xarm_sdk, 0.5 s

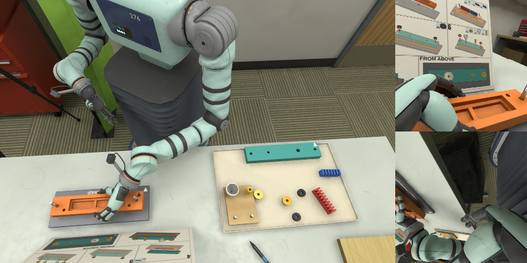R 307 -19 133, 43 87 25, -21 36 -91, 81, tips 13 -10 103, 18 89 104, 3 90 105. L 537 117 44, 43 -68 -59, -84 -54 0, 50, tips 12 -3 104, 17 -65 105, 3 -66 105. Base. Camera 550 440 792, -45 -21 -87, -47 88 3
right.set_servo_cartesian([307.3, -18.8, 133.3, -74.9, 19.7, -21.4])
right.set_gripper_position(850)
right.move_thumb(12.6, -10.3, 103.3)
right.move_index(17.8, 89.0, 104.3)
right.move_middle(3.4, 89.6, 105.3)
left.set_servo_cartesian([536.5, 116.6, 44.5, 179.6, -53.6, -56.9])
left.set_gripper_position(529)
left.move_thumb(12.0, -3.0, 104.4)
left.move_index(17.4, -65.4, 105.2)
left.move_middle(3.0, -66.1, 105.4)
base.move(0.0, 0.0, 0.0)

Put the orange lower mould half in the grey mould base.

right.set_servo_cartesian([307.3, -18.8, 133.4, -74.9, 19.6, -21.4])
left.set_servo_cartesian([536.0, 115.9, 33.3, 179.5, -53.7, -56.8])
left.set_gripper_position(376)
left.move_thumb(15.4, -32.0, 101.4)
left.move_index(17.9, -47.6, 101.2)
left.move_middle(3.6, -56.8, 102.6)
base.move(0.2, -0.1, 0.0)
